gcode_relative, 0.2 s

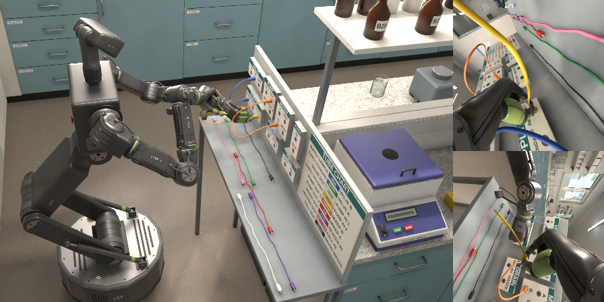R 490 -95 221, 73 -33 -60, 41 91 -1, 1, tips 15 36 124, 16 59 126, 7 45 63, -10 43 56, -22 42 50. L 655 -15 112, 97 -1 -26, 1 100 0, 0, tips 16 -40 124, 17 -56 125, 6 -45 63, -10 -43 55, -22 -42 50. Base. Camera -15 -1573 1373, 26 71 -66, 96 -29 7

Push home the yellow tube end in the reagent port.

T1 G91 G1 X-2.6 Y10.2 Z0.3 A0.1 B0.7 C10.4 S0.0
T2 G91 G1 X-4.5 Y-3.0 Z-0.5 A-0.2 B0.1 C-0.5 S0.4
T2 M100 (thumb) -0.7 13.3 2.6
T2 M100 (index) -2.1 -11.5 2.7
T2 M100 (middle) 0.0 1.1 4.0
T2 M100 (ring) 0.2 2.3 6.2
T2 M100 (little) 0.6 1.0 3.0
M100 (base) 0.3 0.0 0.0
